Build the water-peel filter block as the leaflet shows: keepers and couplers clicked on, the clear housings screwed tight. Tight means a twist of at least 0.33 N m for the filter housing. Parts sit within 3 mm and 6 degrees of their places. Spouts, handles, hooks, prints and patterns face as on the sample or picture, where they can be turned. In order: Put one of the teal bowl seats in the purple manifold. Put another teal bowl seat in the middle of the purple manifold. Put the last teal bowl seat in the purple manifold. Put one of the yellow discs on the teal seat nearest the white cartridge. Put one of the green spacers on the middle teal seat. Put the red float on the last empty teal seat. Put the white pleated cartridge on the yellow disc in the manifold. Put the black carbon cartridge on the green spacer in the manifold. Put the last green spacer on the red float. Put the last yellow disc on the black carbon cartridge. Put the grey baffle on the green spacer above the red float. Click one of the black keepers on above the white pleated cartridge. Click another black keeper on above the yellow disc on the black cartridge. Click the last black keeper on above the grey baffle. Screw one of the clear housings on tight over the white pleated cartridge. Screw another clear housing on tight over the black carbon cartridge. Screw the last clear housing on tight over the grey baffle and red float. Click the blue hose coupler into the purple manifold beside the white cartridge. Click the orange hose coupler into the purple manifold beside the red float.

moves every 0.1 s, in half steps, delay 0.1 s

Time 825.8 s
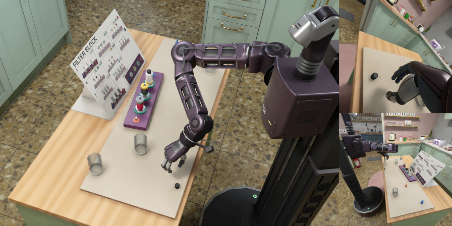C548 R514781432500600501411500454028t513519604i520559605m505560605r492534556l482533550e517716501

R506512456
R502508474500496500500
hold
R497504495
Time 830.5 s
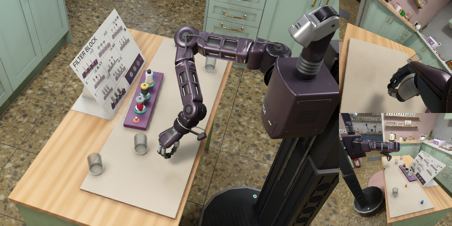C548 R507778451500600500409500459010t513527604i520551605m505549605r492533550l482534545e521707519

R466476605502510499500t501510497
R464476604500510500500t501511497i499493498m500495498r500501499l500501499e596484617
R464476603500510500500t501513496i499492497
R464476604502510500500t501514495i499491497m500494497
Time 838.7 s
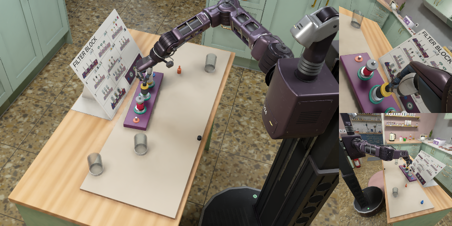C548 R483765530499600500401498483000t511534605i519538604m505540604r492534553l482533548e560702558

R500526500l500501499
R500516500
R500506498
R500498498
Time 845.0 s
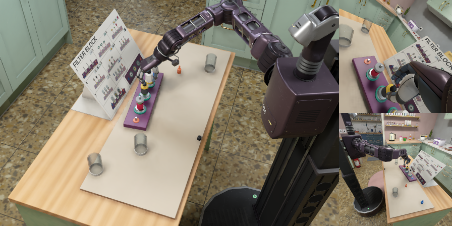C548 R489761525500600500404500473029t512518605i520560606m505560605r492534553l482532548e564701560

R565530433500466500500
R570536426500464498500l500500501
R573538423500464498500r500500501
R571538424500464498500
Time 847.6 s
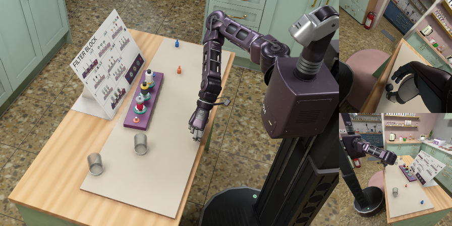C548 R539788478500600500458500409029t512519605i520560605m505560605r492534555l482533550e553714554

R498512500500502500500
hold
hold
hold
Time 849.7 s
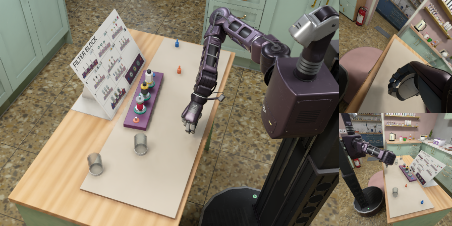C548 R530782482500600500447500415010t512528604i521549605m506551605r491534551l482533546e557712556

R412464545500532500500t502514495m500494497
R409464547500534500500m500494497r500501498l500501498
R407462546500536500500
R409462547500534500500t502515495i498492497
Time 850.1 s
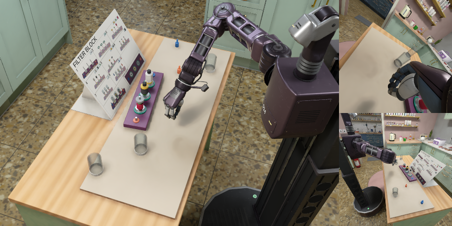C548 R512773493500600500428500431009t513528604i521549605m505551605r492534548l482534544e559707558

R407462546502534500500m500493497r500501499
R410464545502532500500t502516495i498491497
R414468542502530500500t502516494r500501499e509484506
R424476538500528500500
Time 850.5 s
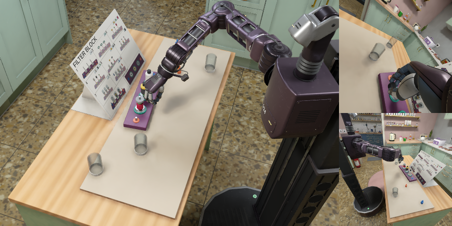C548 R492765503500600500413500450009t512528604i521549605m505551605r492535547l482535543e556705556

R438492529500524500500
R454504520502518500500
R468508513502512500500
R482508506
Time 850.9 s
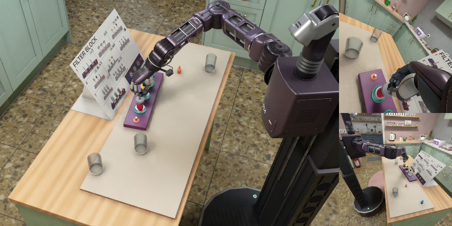C548 R481762510501600500406501465009t513529604i521549605m506551605r492536547l482535543e551703553

hold
R497504497
hold
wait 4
R499510498
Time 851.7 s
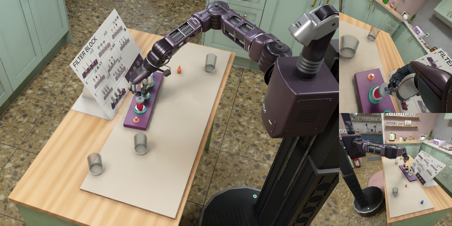C548 R479763510500600500406500466009t513529604i521549605m506551605r492536547l482535543e550703553

R500516498t503516495i497491497
R499520498
R499520498
R499520496
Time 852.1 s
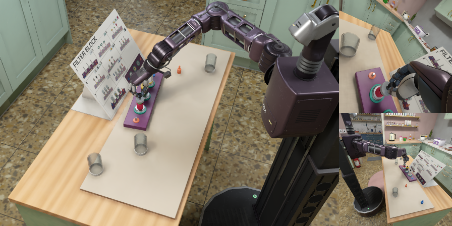C548 R480766511500600500406500466009t513528605i520550606m505551605r492536547l482535543e550704553

R497516495
R497510497
R499506498500502500500
hold
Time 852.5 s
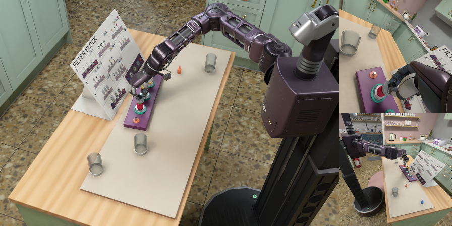C548 R479768510500600500406500466009t514528605i520549606m505551605r492536547l482535543e550705552

R499504498500500500500
Rt501512496i498493497m499494497
Rt500504499i499497499m500498499
R497500497t500499500i500501500m500501500
R497488497t500497500i500503500m501504500
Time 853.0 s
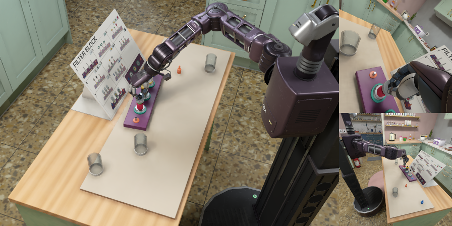C548 R480768510500600500406500467010t513528605i520550606m505550605r492536547l482535543e550705553

R499478498t500495500i500505500m500505500
R499484496t500493499i500508499m500508500r500500503l500500501
Rt500495500i500506500m500504501r500499503l500498505
Ri500503500r500498506l500499503
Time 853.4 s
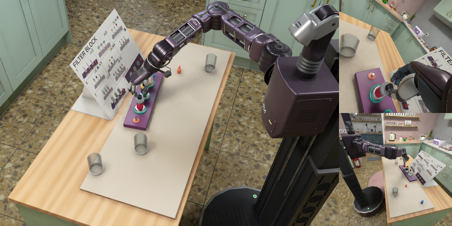C548 R480764510500600500406500467020t513523605i520555605m505556605r492536547l482535543e551704553

Rt499500500m500499500r500499503
Rr500500503l501499502
Rr500500502l501499503
Rt500505500i500494500m500495500r500499503l501499503
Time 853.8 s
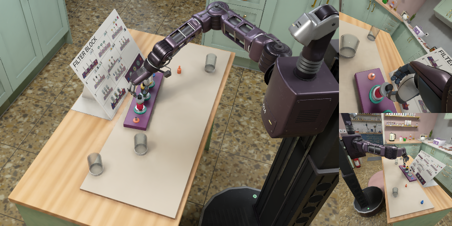C548 R480764510500600500406500467025t513521604i520558605m505558605r492534552l482533547e550704553

Rl500500502
Rt500505500i500494500m500495500
Rt500504500i500494500m500495500
Rt500504500i500494500m500495500
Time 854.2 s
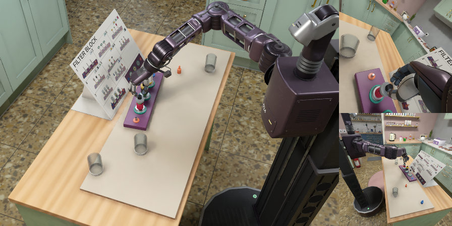C548 R480764510500600500406500467015t513525604i520552606m505553605r492533555l482532550e550704553

Rt500504500i500494500m500495500
Rt500504500i500493500m500495500
Rt500505500m500495500
Rt500505500m500495500
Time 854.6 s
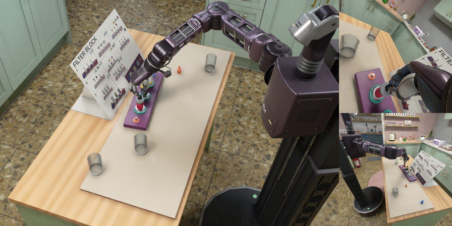C548 R480764510500600500406500467004t513530605i520546606m505547605r492533555l482533550e550704553

Rt500505500m500496500
R497508497t500503500i499498500m500499500
R497518497t500505498i499496498m500497498
R499526498t501509496i498495498m499495497r500501498l500501498
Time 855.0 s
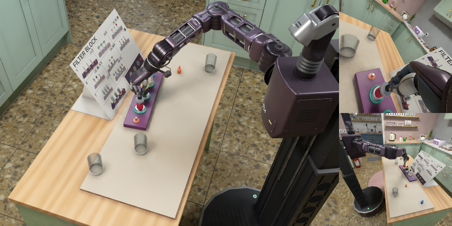C548 R480764510500600500406500467000t513534605i520542606m506543606r492533555l482533550e550704553

R500534498r500500497l501500498
R498538500t501508498i498494498m500498500l501500498
Rr500500498l500500498
R496528501r500501498
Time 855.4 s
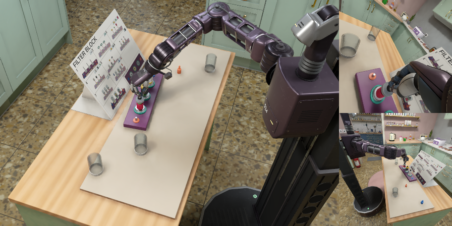C548 R480765510498600500406498467000t512535604i520541605m505539603r492533553l482533548e550704553

R496518501
R496508501
R496498501
R498496500
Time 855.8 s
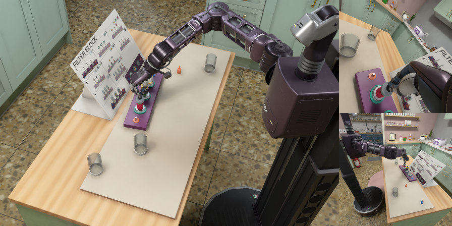C548 R479765510500600500406500467000t513535605i520541605m505539604r492534551l482533547e550704553

Rt500506498i499498499
hold
Rt501508497
Rt501511496i499495498m499496498l500501499
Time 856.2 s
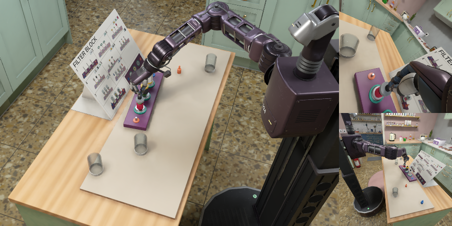C548 R480764511500600500406500467000t513535605i520541605m506540604r492534551l482533547e550704553

Rt501512495i498494498r500501498
Rt501514494i498493497m499494497l501501498
Rt501511496i498495498m500497498r500500499l501500499
Rt500500499i500504500m500505500r500500502l500500501
Rt500488501i500513501m500515501r500500502l500500503
Rt500483500i501516501m500517501r500499505l500500503
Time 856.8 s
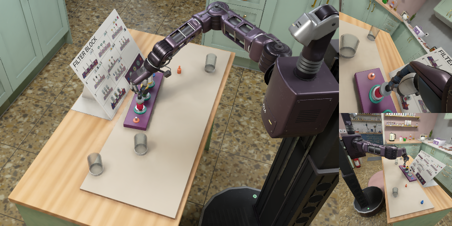C548 R480764511500600500406500467000t513537604i520542605m505541604r492535550l482534545e551704553

Rt500486501i500513500
Rt500492500l500500501
Rr500500502l500500501
hold
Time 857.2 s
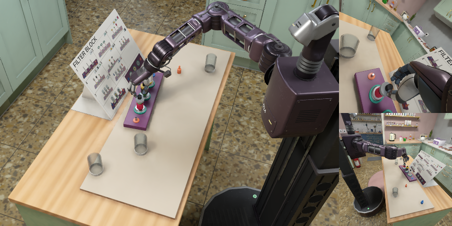C548 R480764511500600500406500467023t513522604i520557606m505558605r492534555l482534548e551704553

hold
Rl500499501
R499508498
R499514498
R497520497
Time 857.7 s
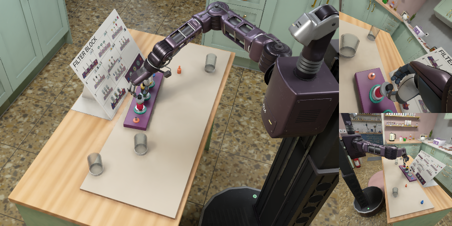C548 R480765511500600500406500467025t513521604i520558606m505558605r492534556l482533550e551704553

R497522495e523498516
R499518496
hold
hold
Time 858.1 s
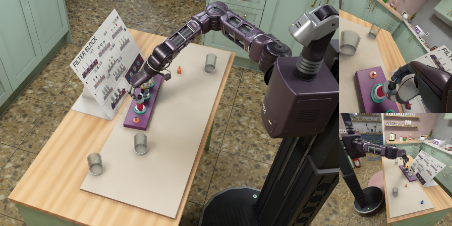C548 R480768510500600500406500467025t513521604i520558606m505558605r492534556l482533550e550704552

R497504497
hold
Rt500505500i500494500m500495500
hold
Ri500494500m500495500
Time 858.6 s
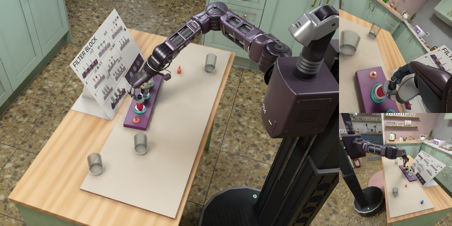C548 R479768510500600500406500467021t513523604i520556606m505556605r492534556l482533550e550704552

Rt500504500i500494500m500495500
Rt500504500i500494500m500495500
Ri500497500m500495500
Rt500502499i499497499m500498499
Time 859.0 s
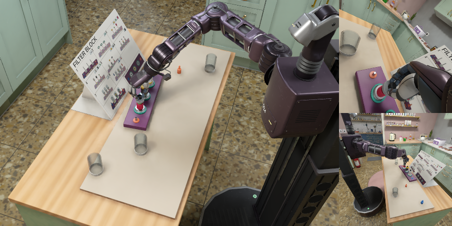C548 R479768510500600500406500467012t513526605i520550606m505551606r492534556l482533550e550704552

Rt500509497i499494497m500496497r500500498l501500499
Rt501514495i498491497m500494496l501500498
Rt501512497i499493498m500495498r500500497
R499502498t501511497l500500498
R499500498r500500498l500500498
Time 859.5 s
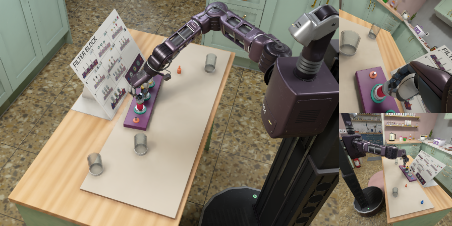C548 R479768510500600500406500467010t513527604i520549606m505550605r492534554l483533548e550704552

R499498498r500500498
hold
Ri498493497m499494497r500500498l500501498
hold
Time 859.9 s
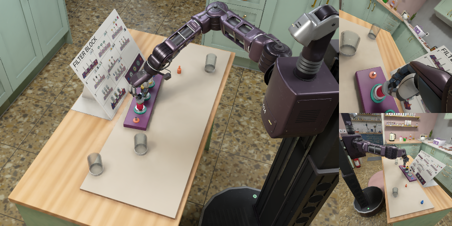C548 R480767510500600500406500467010t513528604i521549606m505551605r492534552l482533546e550704553

Rr499500498
Rm500495498r499500498l500501498
hold
hold
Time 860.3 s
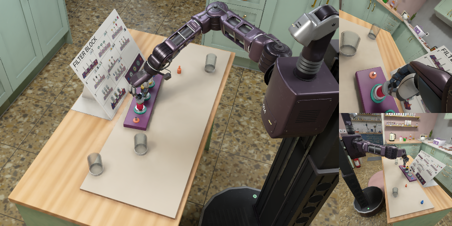C548 R480767510500600500406500467009t513528604i520549605m505550605r492534549l482534544e550704553

R499506498t501506498i499496499m500497499
R499510498t500499500i500499500m499500500r500500501l500500501
Rt500498500i500502500m500502500
R497502497t500496500i500504500m500504500
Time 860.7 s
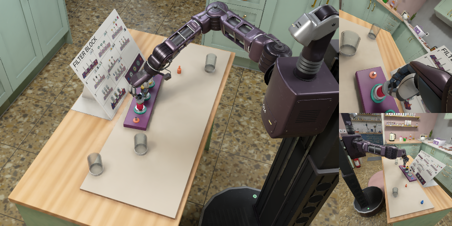C548 R480768510500600500406500467011t513527604i520550606m505551605r491534549l482535543e550704552

R499488498t500494500i500508500m500506500r500500502l500499502
R499476498i500507499m500505500l500499503
R499482496t500497500i500504499m501503500
Ri500501500r500500502l500500502
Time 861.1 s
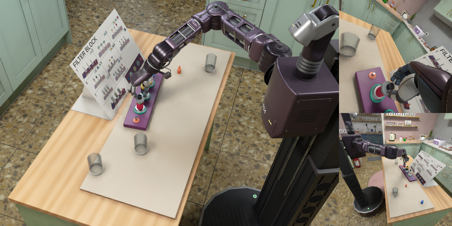C548 R480765511500600500406500467022t513522604i520557606m504556605r491534551l482534546e550703553

hold
R497504497r500500502l500500501
Rr500500502l500500501
hold
Rt500505500i500494500m500495500r500500502l501499502
hold
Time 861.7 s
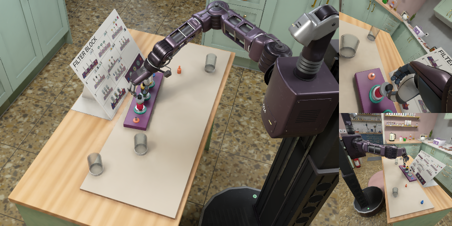C548 R480764510500600500406500467024t513521604i520558606m505557605r491534554l481534548e550703553

Ri500494500m500495500
Rt500504500i500494500m500495500
Rt500503500i500494500m500495500
Rt500504500i500493500m500495500
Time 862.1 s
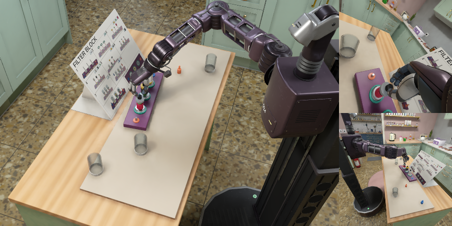C548 R480764510500600500406500467013t513526604i520551606m505551605r491533555l482533550e550703553

Rt500504500i499493499m500495500
Rt500504500m500495500
Rt500504500m500495500
Rt500504500
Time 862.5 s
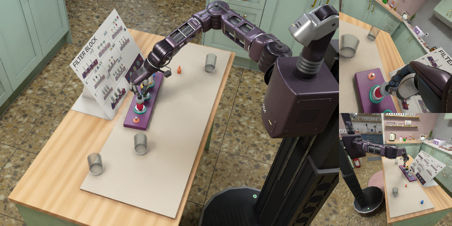C548 R480764510500600500406500467001t513530604i520543605m506545606r491533555l482533550e550703553

R497510497t499504500
R497520497t499504500
R499528498t500505499i500498500m500497499
R500538498t502516493i498492497m499494497r500501498l500500499
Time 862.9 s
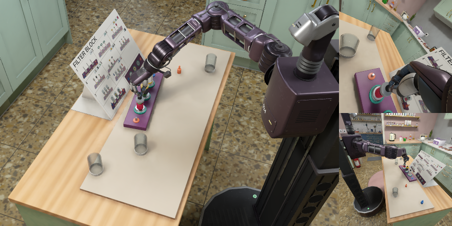C548 R479765510499600500406499467000t513533605i520542605m505541604r491533555l482533550e550703553

R500544498t504529484i496485493m498488493r500500497l500500498
R498542500t504530484m498488494l501500498
R496542501t504524488i497488494m499491496r500500498l501500498
Rt503517493i497490496m499494498r500500498l501500498
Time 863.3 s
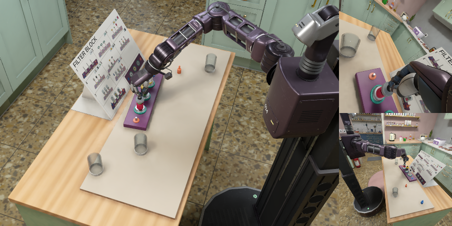C548 R480766510498600500406498467000t512536604i520542605m505537603r492534553l482533548e550704552

R493532504t502512496i499492497m500498500
R491518510t501508497i502495498m500502501r500501499l500501499
R494502509t499509497m501504503
R495492505t499510496i499495498
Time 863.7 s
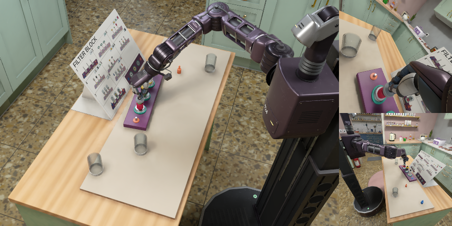C548 R480766509500600500406500466000t515534604i519542605m504532601r492534551l482533546e549704552

R496488501t498507498i499496499m500503502r500500501l500500501
hold
Rt499506498i499495498m500503501
R499500496t499507497i498494497m500502500
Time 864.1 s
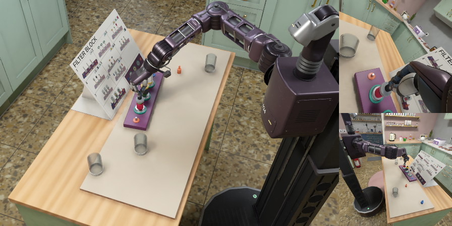C548 R479764511500600500406500467000t514537604i520543606m505536603r492534552l482534547e550703553

Rt500508497i498493497m500501500
Rt500506498i498496498m500502501
Rt499497500i500503500m501510503r500500502l500500501
Rt499487501i501510500m501519503
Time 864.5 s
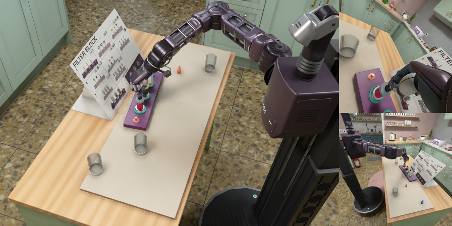C548 R480764510500600500406500467000t514538603i520543606m504537602r492534552l482534547e550703553

R499504498t499483501i501513500m501517502l500500501
Ri500512500m500514501r500500502l500500501
Ri499507500l500500501
Rl500500501
